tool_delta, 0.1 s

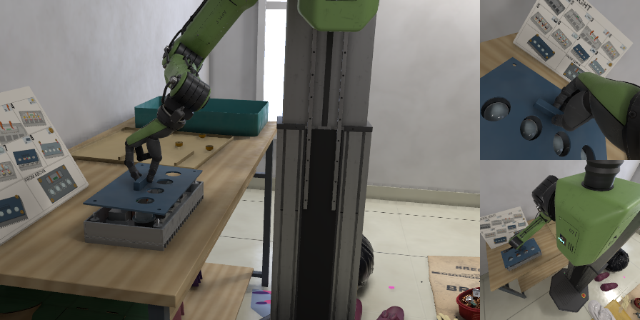R -211 360 1074, -1 100 0, -98 -1 20, 8, tips 15 33 124, 25 56 125, 7 57 125, -10 38 58. Base. Camera 461, 0 28 96, 100 -2 0

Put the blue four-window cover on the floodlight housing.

R499499502501501502492t503525490i497487494m499488494r500500500 B500500500
